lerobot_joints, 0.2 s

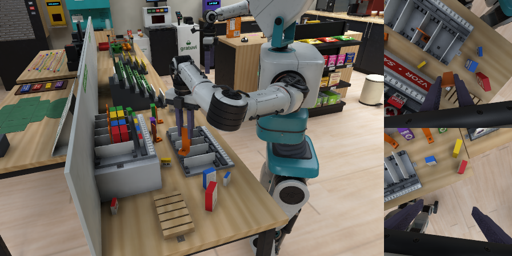R joints -17 134 23 106 -50 80 -152, 400 -334 291, 0 0 -100, 0 -100 0, 128. L joints 106 58 -93 116 102 -96 -48, 396 247 209, 0 0 -100, -96 29 0, 31. Torso joints 398. Base. Camera 176 1070 706, 20 -85 -49, -98 -22 -3
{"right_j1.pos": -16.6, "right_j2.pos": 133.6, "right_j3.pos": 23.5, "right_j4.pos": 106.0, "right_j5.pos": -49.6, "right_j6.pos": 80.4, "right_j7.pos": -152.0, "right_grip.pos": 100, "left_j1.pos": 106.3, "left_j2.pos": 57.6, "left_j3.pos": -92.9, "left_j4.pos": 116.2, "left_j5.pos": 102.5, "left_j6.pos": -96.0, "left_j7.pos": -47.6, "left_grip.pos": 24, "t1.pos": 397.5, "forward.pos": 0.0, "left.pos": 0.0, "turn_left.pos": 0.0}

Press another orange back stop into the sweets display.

{"right_j1.pos": -16.6, "right_j2.pos": 133.5, "right_j3.pos": 23.5, "right_j4.pos": 105.9, "right_j5.pos": -49.6, "right_j6.pos": 80.4, "right_j7.pos": -152.0, "right_grip.pos": 100, "left_j1.pos": 104.5, "left_j2.pos": 49.3, "left_j3.pos": -90.5, "left_j4.pos": 116.1, "left_j5.pos": 103.5, "left_j6.pos": -95.2, "left_j7.pos": -57.8, "left_grip.pos": 0, "t1.pos": 397.4, "forward.pos": 0.2, "left.pos": 0.0, "turn_left.pos": 0.0}
